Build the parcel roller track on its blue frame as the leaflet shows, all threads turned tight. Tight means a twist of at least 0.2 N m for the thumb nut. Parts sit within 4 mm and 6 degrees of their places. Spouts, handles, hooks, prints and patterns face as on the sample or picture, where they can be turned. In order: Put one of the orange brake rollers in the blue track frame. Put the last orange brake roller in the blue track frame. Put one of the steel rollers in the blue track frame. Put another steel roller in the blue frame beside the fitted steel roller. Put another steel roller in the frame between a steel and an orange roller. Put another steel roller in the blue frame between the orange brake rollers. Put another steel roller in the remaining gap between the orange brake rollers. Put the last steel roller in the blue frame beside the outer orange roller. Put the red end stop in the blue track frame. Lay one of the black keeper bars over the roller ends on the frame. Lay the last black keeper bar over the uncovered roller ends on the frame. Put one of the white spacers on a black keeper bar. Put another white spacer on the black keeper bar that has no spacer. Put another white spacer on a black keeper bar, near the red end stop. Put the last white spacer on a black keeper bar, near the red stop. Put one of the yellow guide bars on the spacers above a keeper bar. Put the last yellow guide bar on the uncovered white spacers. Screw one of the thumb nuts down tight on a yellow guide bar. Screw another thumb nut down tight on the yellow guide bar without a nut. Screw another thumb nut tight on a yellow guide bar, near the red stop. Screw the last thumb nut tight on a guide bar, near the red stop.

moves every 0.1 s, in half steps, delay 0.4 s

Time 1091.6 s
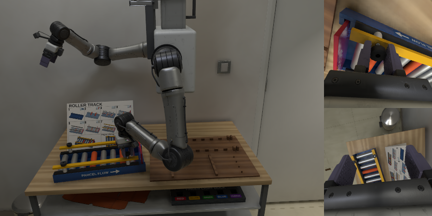C523 R352573583450587498496500600094e410576644 L453680531500600500408500461027e514650479

hold
L500500500502508499500
L500500500502546499500e471490465
L500500500500584500500
L500500500500602500500e436476438
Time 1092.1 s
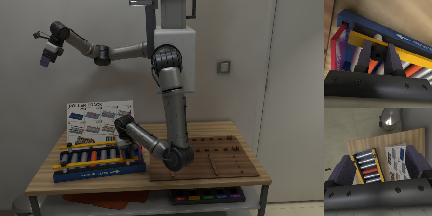C523 R352573583450587498496500600094e410576644 L453682531500600500408500461027e514650479

L500500500500608500500
L500500500500608500500
L500500500500606500500e435470457
L500500500500606500500
